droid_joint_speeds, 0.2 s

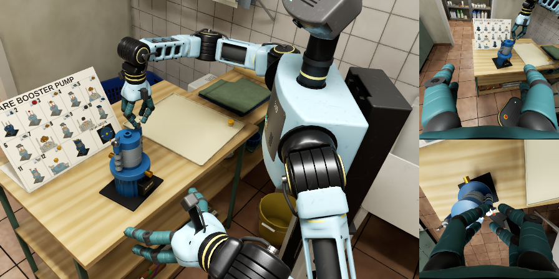R joints 82 37 -73 94 -96 102 11, 500 -153 1048, 0 -1 -100, -72 -70 0, 12, tips 19 -6 131, 19 23 131, -19 8 131, -19 -23 131. L joints -20 40 66 132 -66 92 -116, 339 335 1182, 59 -68 -43, -73 -68 8, 112, tips 19 66 131, 19 -66 131, -19 -66 131, -19 66 131. Torso joints 744. Base. Camera 287 711 1670, -1 -78 -62, -100 -4 8

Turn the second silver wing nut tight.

[0.04, 0.03, -0.03, 0.01, 0.05, -0.03, -2.24, 0.87, 0.000, -0.009, -0.004, 0.000, 0.000, 0.000, 0.000, 0.000, 0.000, 0.000, 0.000, 0.000, 0.00, 0.00, 0.00, 0.00, 0.00, 0.00, 0.00, 0.00, 0.000, 0.000, 0.000, 0.000, 0.000, 0.000, 0.000, 0.000, 0.000, 0.000, 0.000, 0.000, 0.000, 0.000, 0.000, 0.00]
